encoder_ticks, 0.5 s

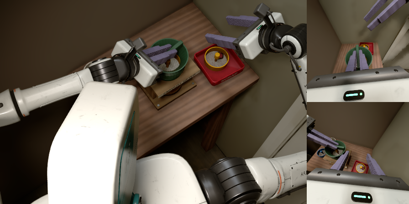R joints -10 62 44 119 -94 81 -10, 455 -421 1075, 70 30 -65, 39 -92 0, 70. L joints 90 -1 -94 86 -118 35 35, 471 -281 1021, 30 -77 -56, -93 -37 0, 11. Torso joints 365. Base. Camera -73 -21 2045, 37 -15 -92, -36 -93 0
1932,2756,2544,3398,982,2968,1938,70,3072,2035,980,3032,708,2449,2443,11,365,0,0,2048

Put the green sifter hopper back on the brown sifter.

1932,2756,2544,3398,982,2968,1938,70,3064,2044,976,2965,977,2391,2104,0,365,0,0,2048
